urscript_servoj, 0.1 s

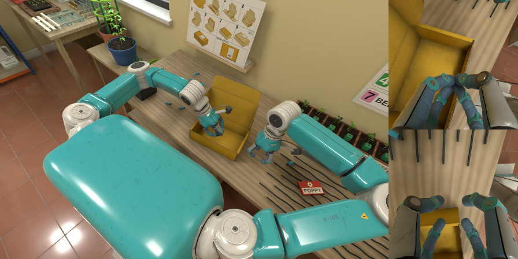R joints 94 72 -72 122 105 -89 -62, 393 -232 130, 0 0 -100, -68 73 0, 40, tips 0 -27 123, 26 0 123, 0 26 123, -26 0 123. L joints 84 32 -59 116 -107 75 -12, 390 -55 122, 20 -51 -84, -43 -81 39, 8, tips 0 11 120, 5 0 123, 0 -11 120, -8 0 121. Torso joints 312. Base. Camera -51 -229 733, 51 34 -79, 59 -81 3
servoj([1.6450, 1.2497, -1.2514, 2.1333, 1.8272, -1.5509, -1.0758]) # right
rq_move(175) # right
set_thumb([0.000, -0.027, 0.123]) # right
set_index([0.026, 0.000, 0.123]) # right
set_middle([0.000, 0.026, 0.123]) # right
set_ring([-0.026, 0.000, 0.123]) # right
servoj([1.4709, 0.5568, -1.0266, 2.0332, -1.8695, 1.3063, -0.2177]) # left
rq_move(238) # left
set_thumb([0.000, 0.011, 0.120]) # left
set_index([0.005, 0.000, 0.123]) # left
set_middle([0.000, -0.011, 0.120]) # left
set_ring([-0.008, 0.000, 0.121]) # left
set_torso([0.312])
set_base([0.000, 0.000, 0.0000])

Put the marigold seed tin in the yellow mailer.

rq_move(174) # right
set_middle([0.000, 0.027, 0.123]) # right
rq_move(255) # left
set_thumb([0.000, 0.001, 0.114]) # left
set_index([-0.011, 0.000, 0.111]) # left
set_middle([0.000, 0.004, 0.110]) # left
set_ring([0.007, 0.000, 0.110]) # left
